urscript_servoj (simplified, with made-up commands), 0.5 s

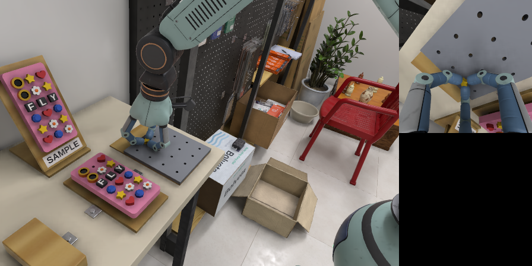R joints -25 40 93 -9 35 -97, 503 239 13, 11 2 -99, -63 77 -6, 12, tips 0 -15 132, 11 6 132, -13 7 132. Torso joints 277. Base. Camera 71 549 464, 52 -60 -60, -67 -73 15
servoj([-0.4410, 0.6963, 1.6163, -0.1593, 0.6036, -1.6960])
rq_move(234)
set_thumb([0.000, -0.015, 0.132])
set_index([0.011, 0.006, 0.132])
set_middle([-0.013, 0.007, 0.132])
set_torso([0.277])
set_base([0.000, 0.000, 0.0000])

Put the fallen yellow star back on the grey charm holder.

servoj([-0.4379, 0.6971, 1.5802, -0.1339, 0.6706, -1.6512])
rq_move(207)
set_thumb([0.000, -0.021, 0.133])
set_index([0.018, 0.011, 0.133])
set_middle([-0.019, 0.011, 0.133])
